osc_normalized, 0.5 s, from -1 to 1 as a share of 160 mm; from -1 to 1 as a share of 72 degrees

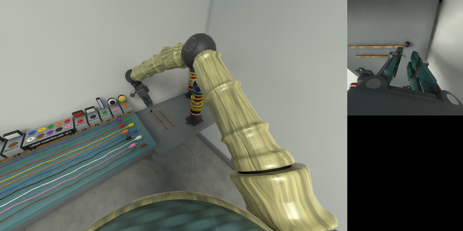R 887 32 817, 3 -32 -95, 100 8 1, 23. Base. Camera 133 -16 1343, 73 -14 -67, -19 -98 0

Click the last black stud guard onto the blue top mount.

[0.007, 0.007, -0.071, 0.000, 0.000, 0.000, 0.59, 0.000, 0.000, 0.000]
